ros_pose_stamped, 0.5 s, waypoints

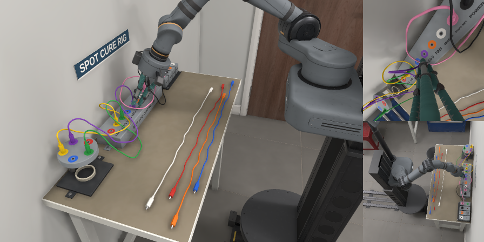R 670 97 90, 44 14 -89, -12 -97 -21, 15. Base. Camera 234 837 632, 26 -75 -61, -95 -32 -1
pose: {position: {x: 0.6704, y: 0.0969, z: 0.0901}, orientation: {x: -0.968, y: 0.082, z: -0.219, w: 0.092}}
gripper: {position: 0.0153}
base: {forward: 0.0000, left: 0.0000, turn_left: 0.000}

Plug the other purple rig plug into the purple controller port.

pose: {position: {x: 0.6871, y: 0.0799, z: 0.1040}, orientation: {x: -0.968, y: 0.082, z: -0.220, w: 0.091}}
gripper: {position: 0.0060}
base: {forward: 0.0001, left: 0.0000, turn_left: 0.000}
